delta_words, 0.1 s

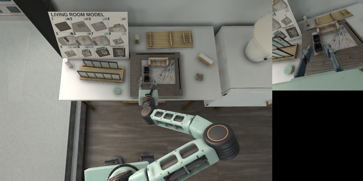R 59 1080 357, 0 61 79, 100 0 0, 50. Base. Camera 1172, 0 96 27, 100 0 0

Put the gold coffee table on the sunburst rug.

R right 13 up 21 near 10 cw 3 B500500500
